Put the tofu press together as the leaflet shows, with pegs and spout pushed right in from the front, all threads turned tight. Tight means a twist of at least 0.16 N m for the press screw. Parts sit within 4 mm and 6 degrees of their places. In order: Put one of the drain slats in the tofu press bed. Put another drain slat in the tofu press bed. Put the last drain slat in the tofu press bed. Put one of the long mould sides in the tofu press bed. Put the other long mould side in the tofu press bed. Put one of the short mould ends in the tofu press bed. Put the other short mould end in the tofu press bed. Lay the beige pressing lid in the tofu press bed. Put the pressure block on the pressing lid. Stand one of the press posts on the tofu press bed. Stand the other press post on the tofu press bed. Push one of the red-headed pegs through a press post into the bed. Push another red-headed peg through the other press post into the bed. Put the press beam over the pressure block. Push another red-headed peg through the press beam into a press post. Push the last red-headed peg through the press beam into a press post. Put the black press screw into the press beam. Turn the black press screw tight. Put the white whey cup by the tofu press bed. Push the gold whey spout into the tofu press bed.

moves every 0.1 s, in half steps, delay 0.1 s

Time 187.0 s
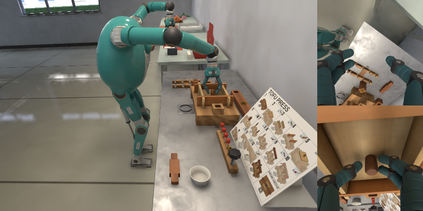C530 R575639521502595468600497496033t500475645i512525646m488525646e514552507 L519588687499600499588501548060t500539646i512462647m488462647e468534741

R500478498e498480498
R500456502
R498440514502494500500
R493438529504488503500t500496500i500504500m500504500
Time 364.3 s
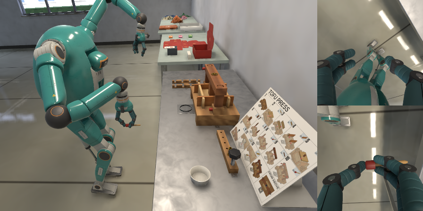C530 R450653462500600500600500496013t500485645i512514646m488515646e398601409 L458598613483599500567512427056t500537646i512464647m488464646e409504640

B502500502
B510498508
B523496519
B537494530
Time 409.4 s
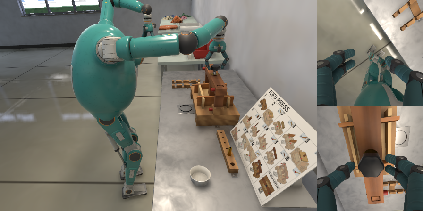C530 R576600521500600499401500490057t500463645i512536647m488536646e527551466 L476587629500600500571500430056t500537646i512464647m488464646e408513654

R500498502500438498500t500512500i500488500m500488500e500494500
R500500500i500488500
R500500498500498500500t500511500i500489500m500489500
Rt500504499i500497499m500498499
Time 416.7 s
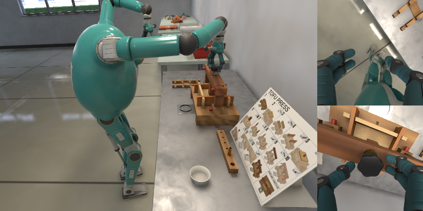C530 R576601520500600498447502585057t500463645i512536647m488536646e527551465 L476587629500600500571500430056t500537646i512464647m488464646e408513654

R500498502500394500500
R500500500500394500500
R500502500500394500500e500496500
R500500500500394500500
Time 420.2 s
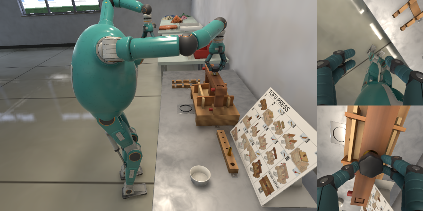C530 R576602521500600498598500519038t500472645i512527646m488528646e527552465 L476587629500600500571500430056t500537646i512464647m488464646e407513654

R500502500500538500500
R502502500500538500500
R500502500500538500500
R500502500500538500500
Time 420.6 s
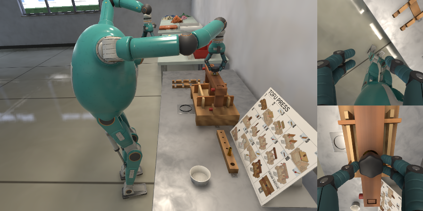C530 R576602521500600498600500491038t500472645i512527646m488528646e527552465 L476587629500600500571500430056t500537646i512464647m488464646e407513654

R500502500500540500500
R500502500500540500500
R500502500500538500500
R500502500500538500500
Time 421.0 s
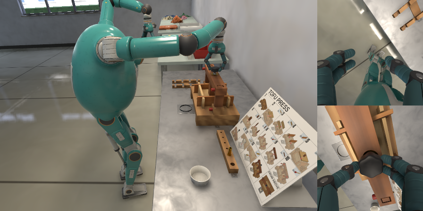C530 R576602521500600498592499462038t500472645i512527646m488528646e527552465 L476587629500600500571500430056t500537646i512464647m488464646e407513654

R500502500500540500500
R500502500502540500500
R500502500502538500500
R500502500500538500500
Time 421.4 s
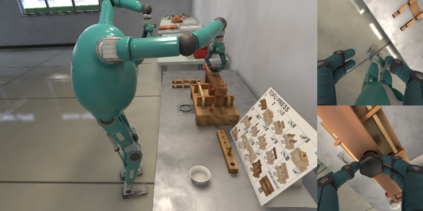C530 R576602521500600499577499436038t500472645i512527646m488528646e527553465 L476587629500600500571500430056t500537646i512464647m488464646e407513654

R500502500500540500500e500494502
R500502500500538500500
R500500500500500500500
hold
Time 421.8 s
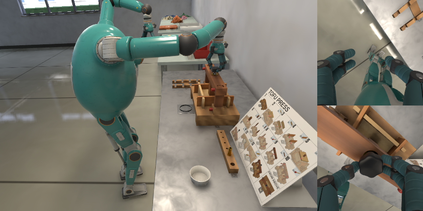C530 R576602521501600498559498419038t500472645i512527646m488528646e527552465 L476587629500600500571500430056t500537646i512464647m488464646e408512654

hold
hold
hold
R500500500500502500500
R500500500500516500500
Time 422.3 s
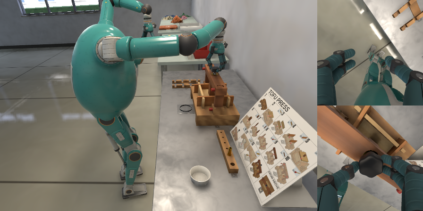C530 R576602521500600498563498422038t500472645i512528646m488528646e527552465 L476587629500600500571500430056t500537646i512464647m488464646e407512654

R500500500500530500500
R500500500500524500500
hold
hold
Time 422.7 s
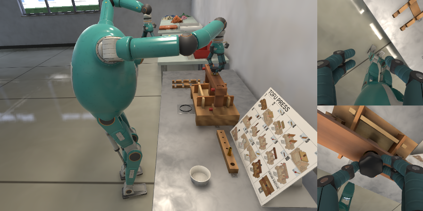C530 R576602521501600498551498414038t500472645i512527646m488528646e527552466 L476587629500600500571500430056t500537646i512464647m488464646e407512654

R500500500500500500500t500517495i500486496m500486496
Rt500506499i500495499m500495499
R500500500500500500500t500499500i500501500m500501500
Rt500498500i500502500m500502500
Rt500497500i500503500m500503500
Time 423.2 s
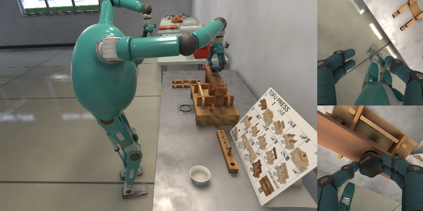C530 R576602521501600498551498414043t500470645i512530647m488530647e527552466 L476587629500600500571500430056t500537646i512464647m488464646e407512654

Rt500496500i500504500m500504500
Rt500493500i500507500m500506500
hold
hold
R500478498500498500500t500496500i500503500m500504500
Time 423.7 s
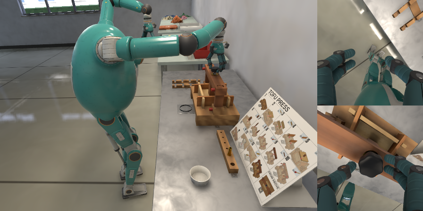C530 R576602521501600498551498414055t500463645i512536647m488535647e527552466 L476587629500600500571500430056t500537646i512464647m488464646e407512654

R497458491500496500500t500489500i500511500m500511500
R489462468500488500500t500481500i500519500m500519500
R482482440500476500500t500482500i500518500m500518500
R474502415500468500500
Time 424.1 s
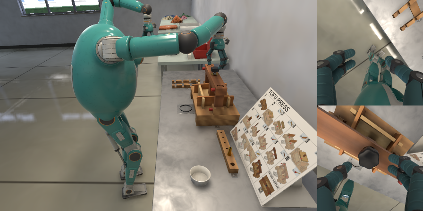C530 R574595516501600498557498418083t500449646i512550647m488549647e526549459 L476587630500600500571500430056t500537646i512464647m488464646e407512654

R468516401500462500500
R466520397500460500500
R466520397500458502500m500501500e457498404
R468520399500458502500
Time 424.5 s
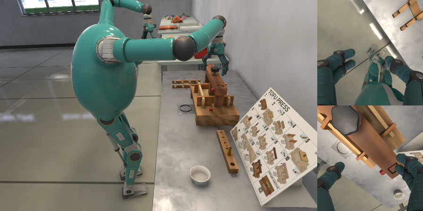C530 R567598495501600499578498438098t500442645i512557647m488557647e518550436 L476587629500600500571500430056t500537646i512464647m488464646e407513654

R468520399500460500500i500501500
R466520397500460500500
R468520397498460502500
R468520397498460502500
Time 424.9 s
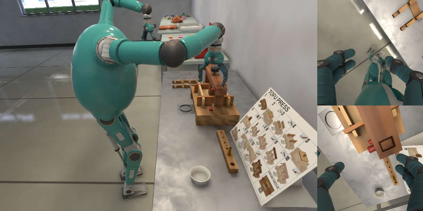C530 R560603472501600499594499465099t500441645i512557647m488557647e504549418 L476587629500600500571500430056t500537646i512464647m488464646e407513654

R468520399500460500500
R468520397500458500500
R468522399500458500500
R470528400500458500500
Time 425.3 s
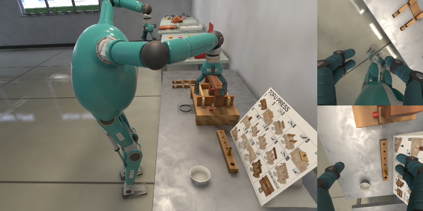C530 R553607449501600499600499495099t500441645i512557647m488557647e489544406 L476587629500600500571500430056t500537646i512464647m488464646e407513654

R469534404500458502500
R471540406500458500500
R471544404500458500500
R471550406500458500500
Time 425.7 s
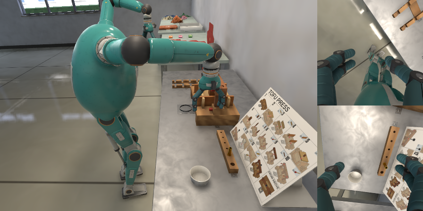C530 R546615428500600500596500527099t500441645i512558647m488557647e476537401 L476587629500600500571500430056t500537646i512464647m488464646e407513654

R472554410500458500500
R474558413498458500500
R476562415498458498500
R475566417500458498500
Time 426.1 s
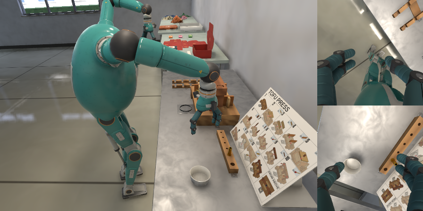C530 R539627408500600500583500556099t500441645i512558647m488557647e472536400 L476587629500600500571500430056t500537646i512464647m488464646e407513654

R475568417500458500500
R477570421498460500500
R480572428498464500500
R486566451500474500500
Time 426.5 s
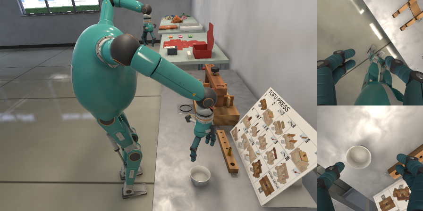C530 R534643390500600500562500578099t500441645i512558647m488557647e474541399 L476587629500600500571500430056t500537646i512464647m488464646e407513654

R491556478500486500500
R497532493
hold
hold
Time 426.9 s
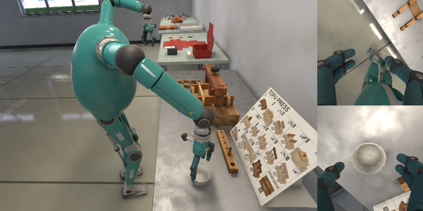C530 R532652385500600500555500584099t500441645i512558647m488557647e476546399 L476587629500600500571500430056t500537646i512464647m488464646e407513654

hold
R501512494
R502526488
R502536490500498500500e514524502
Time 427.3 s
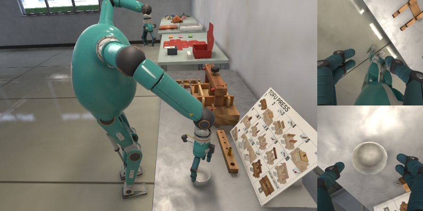C530 R532655384500600500555500584099t500441645i512558647m488557647e477548399 L476587629500600500571500430056t500537646i512464647m488464646e407513654

R501538496e515520505 Le500500500
R502532500e510518504
R504518499498500498500
R496518499
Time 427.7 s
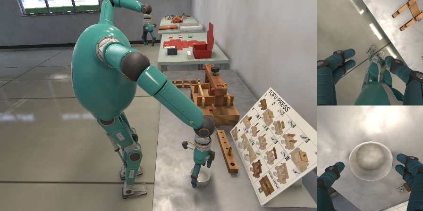C530 R532662383500600500554500584099t500441645i512558647m488557647e479553400 L476587629500600500571500430056t500537646i512464647m488464646e407512654

hold
hold
R500498500t500505500i500497500m500496500
Rt500513500i500489500m500488500
Ri500489500
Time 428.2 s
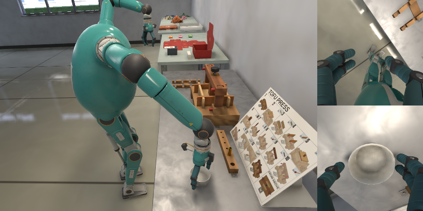C530 R532662383500600500554500584094t500444645i512556647m488555647e479553400 L476587629500600500571500430056t500537646i512464647m488464646e407513654

Ri500489500m500488500
Rt500504500i500489500m500489500
Rt500503500i500490500m500495500
Rt500495500i500500499m500500499
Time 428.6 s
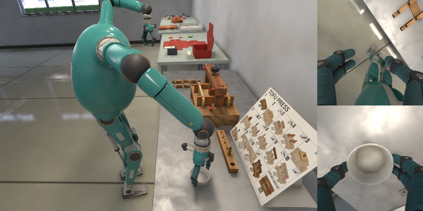C530 R532662383500600500554500584072t500453645i512543647m488542647e479553400 L476587629500600500571500430056t500537646i512464647m488464646e407513654

Rt500501501i500499500m500498500
Rt500507500i500496499m500495499
Rt500509500i500492500m500492500
Rt500510499i500488499m500489499
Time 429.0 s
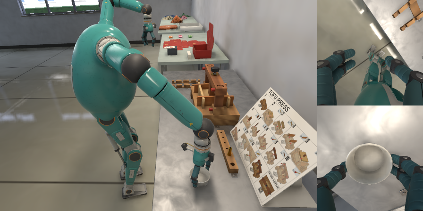C530 R532662383500600500554500584071t500453646i512542647m488540646e479553400 L476587629500600500571500430056t500537646i512464647m488464646e407513654

Rt500511499m500488499
hold
Rm500490499
hold
R500496500
R500476502
R496456510
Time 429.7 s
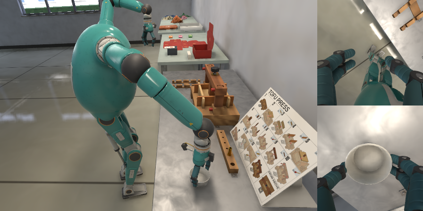C530 R532660383500600500554500584071t500453645i512541647m488540646e478551399 L476587629500600500571500430056t500537646i512464647m488464646e408513654

R484456534500496500500
R473466562500492500500
R467478586500490500500
R464488597500490500500
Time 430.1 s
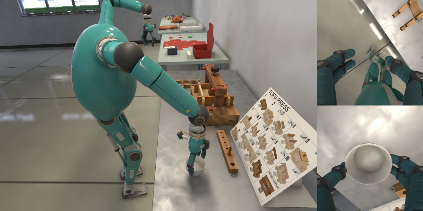C530 R527653396501600499550500587071t500453645i512541647m488540646e473541399 L476587629500600500571500430056t500537646i512464647m488464646e407513654

R463492601502490502500
R465492604502490502500
R470492605500488500500
R476494606502488500500
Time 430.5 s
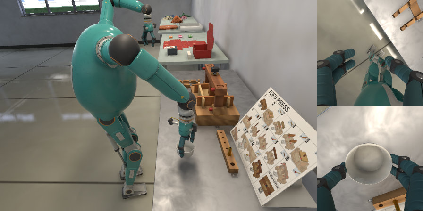C530 R520651418501600499542501591071t500453645i512541647m488540646e472538400 L476587629500600500571500430056t500537646i512464647m488464646e408513654

R482494607502490502500
R488494608500490502500
R498496607500488500500
R505498606502488500500
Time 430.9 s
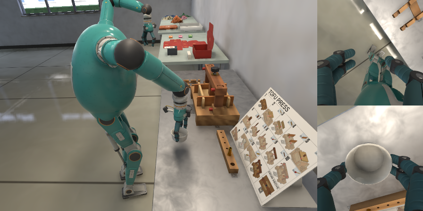C530 R518650442501600499535501594071t500453645i512541647m488540646e477544400 L476587629500600500571500430056t500537646i512464647m488464646e408513654

R511496607502488500500e556552519
R515496606502490500500e562558529
R517498604500490502500e569560538
R517498604500488502500
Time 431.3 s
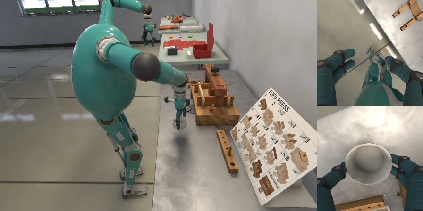C530 R521649466500600500527500596071t500453645i512541647m488540646e491557406 L476587629500600500571500430056t500537646i512464647m488464646e407513654

R519498605500488500500
R519498607500490498500
R516498608502490500500
R517498606502490500500
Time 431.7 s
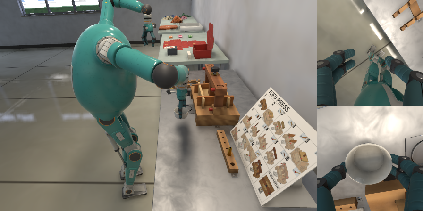C530 R525649489500600500519500598071t500453645i512541647m488540646e506569420 L476587629500600500571500430056t500537646i512464647m488464646e407513654

R517498606500488500500
R519502605500488500500
R521510603500490500500
R523520593500490498500e536524591
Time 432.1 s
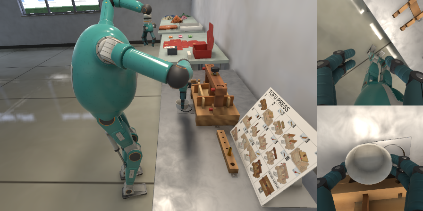C530 R530650513500600499510501599071t500453645i512541647m488540646e517578440 L476587629500600500571500430056t500537646i512464647m488464646e408513654

R523532569
R520536540502496500500
R512524516
hold
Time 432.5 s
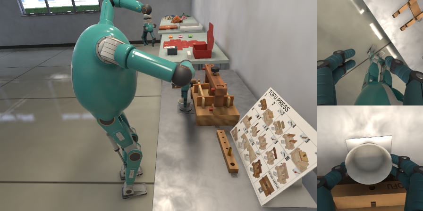C530 R534656523500600500506500600071t500453645i512541647m488540646e520582451 L476587629500600500571500430056t500537646i512464647m488464646e408513654

hold
hold
R500500500
R504504501500500498500
R506506501500498498500
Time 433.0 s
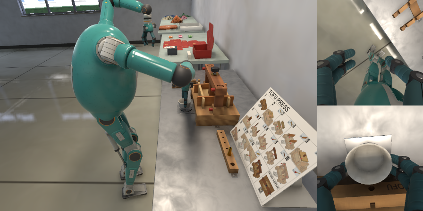C530 R534656523500600500506500600071t500453645i512541647m488540646e520582451 L476587629500600500571500430056t500537646i512464647m488464646e407513654

R506508499
R508508499500498498500
R508508501
R504508501
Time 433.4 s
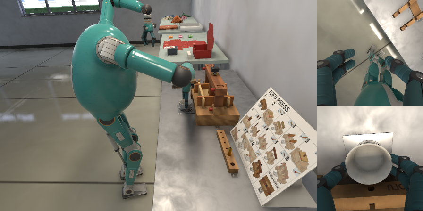C530 R536658523502600500505500600071t500453645i512541647m488540646e520583451 L476587629500600500571500430056t500537646i512464647m488464646e407513654

R502510498
R500510498
R500510500
R500510502
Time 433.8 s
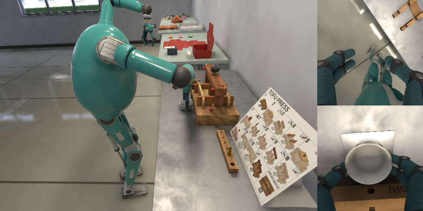C530 R536660523502600500505500600071t500453645i512541647m488540646e519584451 L476587629500600500571500430056t500537646i512464647m488464646e407513654

R500510500
R502510500
hold
hold
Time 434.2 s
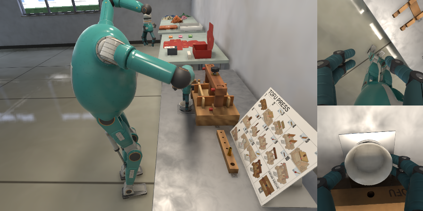C530 R536662523502600500505500600070t500453645i512541646m488539646e519585452 L476587629500600500571500430056t500537646i512464647m488464646e407513654

hold
Ri500491499m500492499
R500502498t500505500i500496500m500496500
R502500498t500499500i500501500m500501500
Rt500498500i500502500m500502500
Rt500497500i500502500m500503500
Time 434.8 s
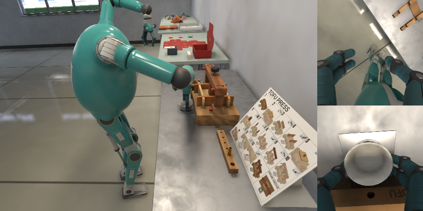C530 R536662523502600500505500600073t500452645i512542646m488540646e519585452 L476587629500600500571500430056t500537646i512464647m488464646e408513654

Rt500496500i500503500m500504500
Rt500492500i500510500m500512500
Rt500496500
hold
